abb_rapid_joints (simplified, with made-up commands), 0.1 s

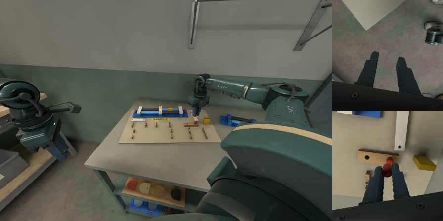R joints 89 86 -92 88 -90 87 21, 393 -543 891, 0 1 -100, -33 -95 -1, 15. L joints 120 15 -120 86 -59 73 139, 486 58 970, 0 1 -100, -99 16 0, 30. Torso joints 340. Base. Head -40 34. Camera 97 -57 1286, 63 -53 -56, -65 -76 0
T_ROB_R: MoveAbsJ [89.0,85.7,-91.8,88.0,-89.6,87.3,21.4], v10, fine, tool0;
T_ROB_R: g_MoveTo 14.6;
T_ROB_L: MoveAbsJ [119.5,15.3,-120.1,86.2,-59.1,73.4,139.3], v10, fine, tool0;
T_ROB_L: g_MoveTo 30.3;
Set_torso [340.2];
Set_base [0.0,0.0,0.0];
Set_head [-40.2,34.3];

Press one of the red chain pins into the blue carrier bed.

T_ROB_R: MoveAbsJ [88.3,89.8,-90.7,83.0,-89.4,87.8,-0.1], v300, fine, tool0;
T_ROB_R: g_MoveTo 0.0;
Set_base [0.0,-0.1,0.0];
Set_head [-40.1,34.4];
